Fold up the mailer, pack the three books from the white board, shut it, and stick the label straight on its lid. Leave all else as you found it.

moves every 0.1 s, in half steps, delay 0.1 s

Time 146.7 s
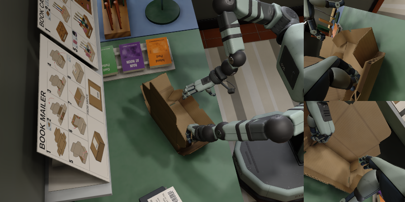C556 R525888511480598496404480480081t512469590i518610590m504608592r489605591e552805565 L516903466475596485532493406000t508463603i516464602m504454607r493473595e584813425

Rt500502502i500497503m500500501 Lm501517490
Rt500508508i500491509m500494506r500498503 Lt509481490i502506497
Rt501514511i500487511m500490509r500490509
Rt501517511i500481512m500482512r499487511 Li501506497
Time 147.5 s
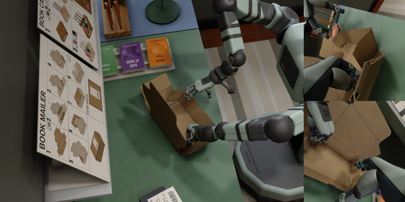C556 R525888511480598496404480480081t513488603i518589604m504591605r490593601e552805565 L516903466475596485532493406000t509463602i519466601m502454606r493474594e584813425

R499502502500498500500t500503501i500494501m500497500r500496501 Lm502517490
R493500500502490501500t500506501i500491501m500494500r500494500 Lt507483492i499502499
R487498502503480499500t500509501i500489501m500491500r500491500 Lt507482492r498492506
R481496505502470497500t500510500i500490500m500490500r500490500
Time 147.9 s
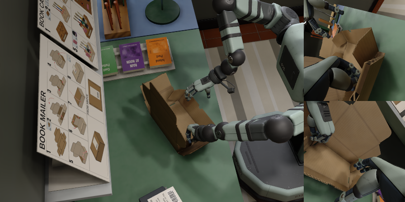C556 R524888511480598496405480475078t513493604i518582605m504586605r490586602e551806570 L516903466475596485532493406000t509463602i519466601m503454606r493474594e584813425

R476494504502466497500t500510500i500490500m500489500r500490500 Lt508482492
R475492503502464497500t499511500i500489500m500489500r500489500 Li498503499m501518490r498493505
R476492501504462498500t499511500i500489500m500489500r500489500
R476492504503462499500t500512500i500495500m500489500r500489500
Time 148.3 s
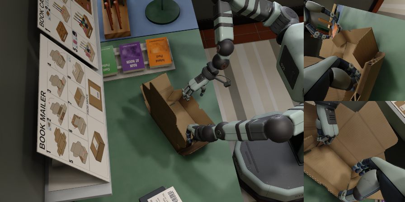C556 R520887512484599493412483455056t513504604i518570605m504574605r490575602e551809584 L516903466475596485532493406000t509463603i519466601m504454606r493474594e584813425

R477494502502464497500t500504500i500495500m500495500r500495500 Lt508481492i498505497
R476494501502464497500t500503500m500495500r500495500
R476494501504462498500t500503500i500498500
R476494501504462498500t500504500i500498500m500499500e502514523
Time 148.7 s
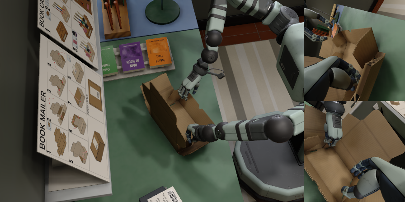C556 R514885512489599491429486431038t512513604i518562605m504564605r490564602e553813596 L516903466475596485532493406000t509463603i518466601m503454606r493474594e584813425

R476496501504464498500t501515497i500491498m500496499
R476496501503464499500t500501500i500501500m500499500
R476496501504464500500i500503500
R476498501503464502500i500505501
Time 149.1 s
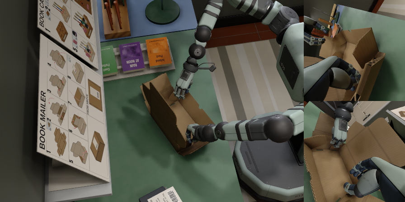C556 R509883513493599491450489414027t513521604i518559605m504561605r490563602e553815597 L516903466475596485532493406000t509463603i518466601m503454606r493474594e584813425

R474500500505464503500
R474502500507464504500
R475500499507466504500
R474504500506466506500
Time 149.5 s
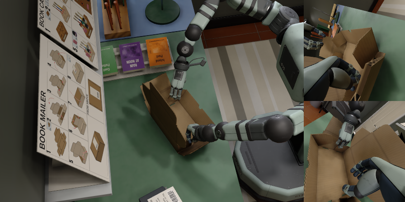C556 R503883513493600494476492403033t512516604i518562605m504562605r490563602e551815592 L516903466475596485532493406000t509463603i518466601m503454606r493474594e584813425

R474506500506466509500
R474506500507466511500 Lt508481492m502519489
R472506499507466511500
R472508499507466511500
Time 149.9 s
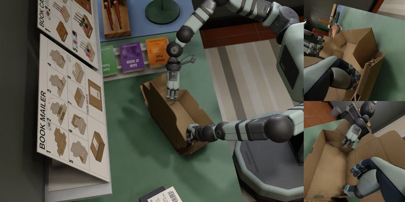C556 R497883513488599496502496400033t512516604i518562605m504562605r490563602e549815585 L516903466475596485532493406000t509463603i518466601m503454606r493474594e584813425

R472508499507468511500
R472508499507468511500
R471508501507468511500
R471512501507466511500
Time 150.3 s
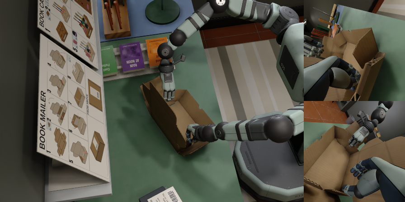C556 R491884514481598497527503404033t512516604i518562605m504562605r490563602e547817575 L516903466475596485532493406000t509463603i518466601m502454606r493474594e584813425

R471520501507468511500
R474540500505478508500
R479550499502488504500
R488536500
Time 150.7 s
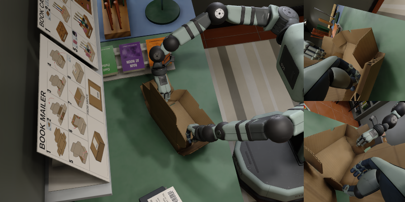C556 R484890514475597497545509411033t512516604i518562605m504562605r490563602e545825565 L516903466475596485532493406000t509463603i518466601m502454606r493474594e584813425

Lt507481492m502519488r498492505
hold
hold
R498518496t500502500i500497500m500498500r500497500
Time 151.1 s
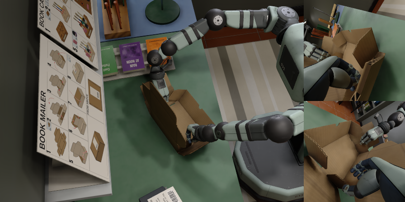C556 R483892514475597497546509412033t512516604i518562605m504562605r490563602e545826565 L516903466475596485532493406000t509463603i518466601m504454606r492474594e584813425

R493534493t500504500i500498500m500499500 Lt507482491r499493505
R493540493t501515497i500492498m500496499
R495534497t500502500i500498500m500498500
R496530500t501508498i500494499m500497499
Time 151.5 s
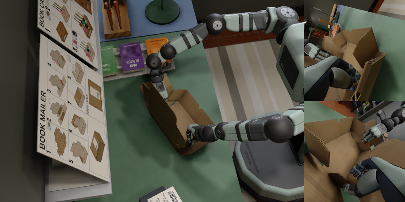C556 R482898512475597497546509412026t513521604i518559605m504560605r490560602e544831562 L516903466475596485532493406000t509463603i518466601m504454606r492474594e584813425

R494528501t500494502i500502501m500500501
R497518501
Rt500495501
Rt500498500
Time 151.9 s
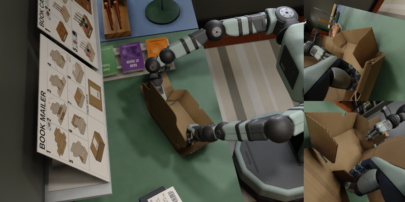C556 R480903512475597497546509412025t513521605i518558605m504559605r490560602e544837559 L516903466475596485532493406000t509463603i518466601m504454606r492474594e584813425

Lt506482492r499494504
hold
hold
Lr498493505
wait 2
Rt500504500i500496500m500496500r500496500 Lt507477489i499506496m501520487r498492506
Rt500505500i500495500m500495500r500494500 Lt507476488i499507496m501521487
Rt500505500i500494500m500494500r500494500
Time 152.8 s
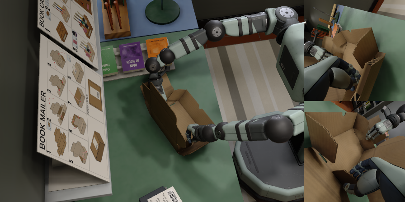C556 R480903512475597497546509412022t513522604i518557606m504557606r490558602e544837559 L516903466475596485532493406000t508463603i517467601m503454606r493474594e584813425

Rt500504500i500494500m499494500r500494500 Li499507495m502521486r498493505
Rt500504500i500494500m499494500r500494500
Rt500504500i500494500m500494500r500494500 Lt508476488
Rt500504500i500494500m500494500r500494500
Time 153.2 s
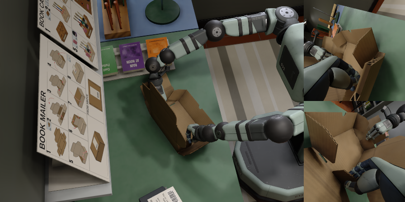C556 R480903512475597497546509412011t513526605i518550606m503550606r490551603e544837559 L516903466475596485532493406000t508463603i517468600m503454606r493474594e584813425

Rt500505500i500494500m500494500r500494500
Rt500505500i500495499m500495499r500494499
Rt500505500m500499499r500499499
Rt500506498i499495498m501497498r500497499
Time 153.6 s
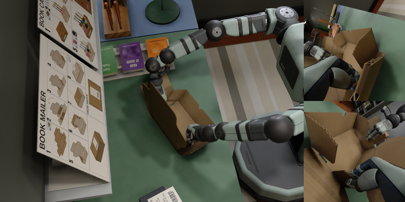C556 R480903512475597497546509412001t513531605i518544606m503545606r489545603e544837559 L516903466475596485532493406000t508463603i517468600m503454606r493473594e584813425

Rt502519491i499488495m501493496r501496498 Li499506497m502522485r498492505
Rt504529483i498481491m501489494r501494498
R502500501t504532481i497480490m501488494r501493497
Rt504531482r501494497 Lr498493505
hold
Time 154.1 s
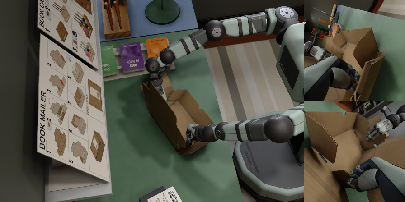C556 R480903512475597497546509412000t513533604i518542605m504544605r489545603e544837559 L516903466475596485532493406000t508463603i517468600m503454606r492474594e584813425

R509502505500504500500 L507514497499502497500
R522500506500510500500t505531482 L510514495499508497500
R532500508502514501500 L514512492499512497500
R539500510502516501500 L517510492500514496500m501521486r498492505
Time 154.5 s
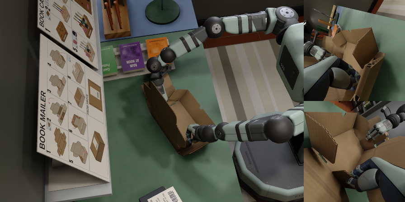C556 R483903513475597498542509410000t513533604i518542605m504543605r490544602e544830566 L516903466474595485529493404000t508463603i517468600m503454606r493473594e584812424

R539500510500516500500e505466550 L517510492500514496500
R538498507500514500500e505478545 L517510492501514498500
R536500506500512500500e506480539 L516510493501514498500t508477488r499494504
R536500506500514500500 L516510493499516497500
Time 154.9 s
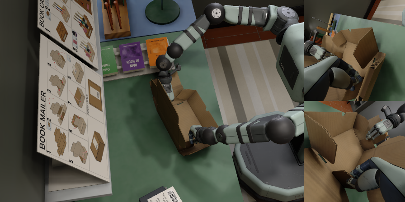C556 R491903515474597501532510406000t513532604i518542605m504543605r490544602e545824576 L519903464473596488519493402000t508463603i517468600m504454606r492473594e585812423

R538500507500514500500 L515510495499516497500
R538500507500514500500 L515510495499514497500
R536502506500514500500 L515510495499514497500
R536502506500514500500m500491495r500496498 L514510497501514498500
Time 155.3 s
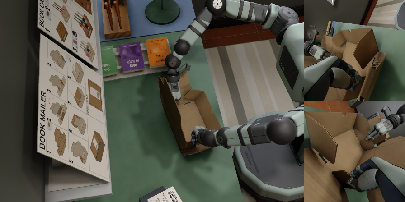C556 R499903517474597504522510403000t513532604i518542605m504543605r490544602e547821583 L521903463472596491508493401000t508463603i517468600m504454606r492473594e586812423

R530504504500512500500 L511510497501512498500
R515506502
R504510500
R501514498 Lr499495504
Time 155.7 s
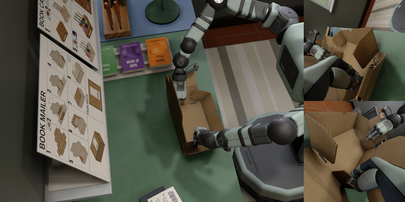C556 R503903518475597505516509402000t513532604i518541605m502543605r489544602e548820586 L522903463471596493502493400000t508463603i517468600m504454606r492473594e586812423

hold
R500512500 L504510500
Lr498493505
hold
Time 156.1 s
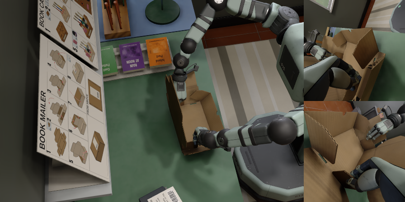C556 R503904518474597505516509402000t512532604i518541605m503543605r489544602e548820586 L522903463471596493502493400000t508463603i517468600m504454606r493473595e586812423

hold
R502518501t506533481i498483491m501492496 Lt504488495i500503498m500512494r499496503
R502524501 Lt499500500i500501500m500501500r501500500
L502508501t500501500i500499500m501500500r500499500
Rt505532482i498482490m503491495 L498506499m502499500
L497504501t502500500i500498500r499498500
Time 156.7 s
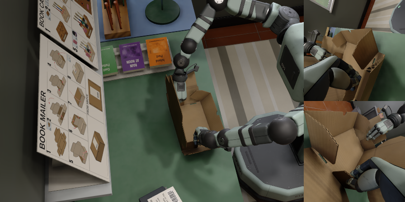C556 R503904518474596505516509402000t512532604i517541605m501542605r489543601e547820586 L523903463472596493502493400000t506465603i517468601m502453607r493473594e586812423

L497502501t502501500m501499499r499497501
L496502500t502504500i501494501m501496499r499496500
L497498501t504509501i501489503m501492499r497480507
L499482502t505513501i501484504m500490499r497466508
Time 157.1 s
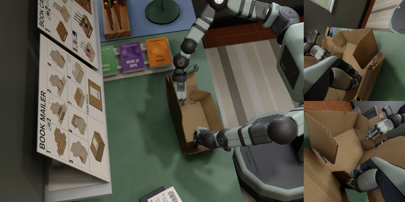C556 R503904517474596505515509402000t512531604i518540605m506541604r489543601e547820586 L522903463472596493502493400000t507466603i517464601m504450606r492472593e586812423

L502464501t504514501i500481503m500490499r497462507
L502448508504496498500t502513500i500480502m500490499r500460502e523472493
L502438515508490495500t501513500i500482501m500494498r502466501e525472490
L498448522513480494500t501512500i500484501m500497498r502465499
